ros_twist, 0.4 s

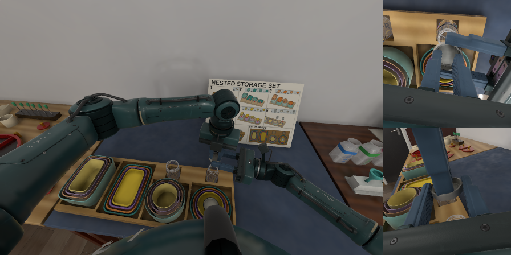R 439 -30 149, 18 98 -1, 98 -18 0, 40. L 439 -26 164, 0 0 -100, -17 -99 0, 16. Base. Head 8 43. Camera 111 11 593, 72 10 -68, 14 -99 0

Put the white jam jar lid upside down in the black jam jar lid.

right_twist: {linear: {x: 0.000, y: 0.000, z: 0.000}, angular: {x: 0.01, y: 0.00, z: -0.01}}
right_gripper: {position: 0.029}
left_twist: {linear: {x: 0.000, y: 0.000, z: 0.000}, angular: {x: 0.00, y: 0.00, z: 0.00}}
left_gripper: {position: 0.026}
cmd_vel: {linear: {x: 0.000, y: 0.000}, angular: {z: 0.000}}
head: {pan: 0.00, tilt: 0.00}
